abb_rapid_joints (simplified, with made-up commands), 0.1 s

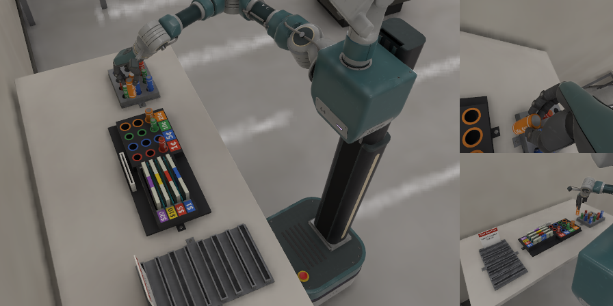R joints 60 86 -58 104 -127 78 -110, 493 -503 157, 0 -1 -100, 64 -77 1, 17, tips 16 30 124, 24 63 125, 6 62 125, -10 42 56, -22 42 51. Torso joints 704. Base. Camera 784 588 1179, -32 -52 -79, -86 51 1
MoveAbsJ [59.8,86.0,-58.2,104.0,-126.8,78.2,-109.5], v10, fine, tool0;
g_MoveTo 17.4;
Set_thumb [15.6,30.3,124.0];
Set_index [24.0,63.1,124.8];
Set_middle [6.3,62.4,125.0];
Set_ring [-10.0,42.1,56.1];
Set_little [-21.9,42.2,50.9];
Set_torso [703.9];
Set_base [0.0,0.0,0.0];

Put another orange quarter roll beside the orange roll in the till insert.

MoveAbsJ [65.1,80.8,-65.6,107.1,-130.2,82.0,-102.4], v400, fine, tool0;
g_MoveTo 3.0;
Set_thumb [16.5,43.9,120.2];
Set_index [23.0,57.9,123.2];
Set_middle [6.0,55.6,122.3];
Set_ring [-10.1,42.3,56.0];
Set_little [-21.5,41.9,51.1];
Set_base [-0.1,-0.2,0.0];
